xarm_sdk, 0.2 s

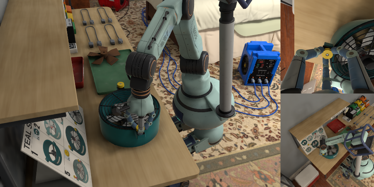R 353 368 118, 1 3 -100, -20 -98 -3, 22, tips 0 -18 146, 15 11 145, -20 6 146. Base. Camera 529 974 772, -22 -75 -62, -96 27 1
arm.set_servo_cartesian([353.3, 367.6, 117.6, -178.2, -0.5, -11.7])
arm.set_gripper_position(131)
arm.move_thumb(0.0, -18.0, 145.5)
arm.move_index(14.6, 11.1, 145.0)
arm.move_middle(-19.7, 5.8, 145.9)
base.move(0.0, 0.0, 0.0)

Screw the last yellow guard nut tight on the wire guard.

arm.set_servo_cartesian([352.8, 367.0, 118.7, -178.1, -0.4, -22.6])
arm.set_gripper_position(51)
arm.move_thumb(0.0, -16.0, 144.5)
arm.move_index(11.6, 10.1, 143.6)
arm.move_middle(-16.8, 4.2, 144.4)
base.move(-0.2, 0.2, 0.0)
